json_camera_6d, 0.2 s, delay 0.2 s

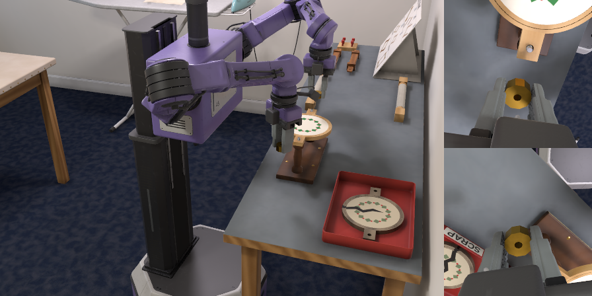R 162 -8 1337, 2 87 50, -52 -42 75, 30. L 305 -177 1594, 3 86 50, -95 -14 29, 30. Base. Camera 1598, -2 -87 -50
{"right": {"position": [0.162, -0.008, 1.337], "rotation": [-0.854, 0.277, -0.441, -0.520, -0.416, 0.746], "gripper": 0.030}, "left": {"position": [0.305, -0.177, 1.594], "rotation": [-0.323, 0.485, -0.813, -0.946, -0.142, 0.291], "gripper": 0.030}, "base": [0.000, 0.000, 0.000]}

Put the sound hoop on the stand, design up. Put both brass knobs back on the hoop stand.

{"right": {"position": [0.193, -0.044, 1.369], "rotation": [-0.622, 0.401, -0.673, -0.783, -0.294, 0.549], "gripper": 0.000}, "left": {"position": [0.286, -0.142, 1.570], "rotation": [-0.333, 0.478, -0.813, -0.943, -0.151, 0.297], "gripper": 0.000}, "base": [0.000, 0.000, 0.000]}
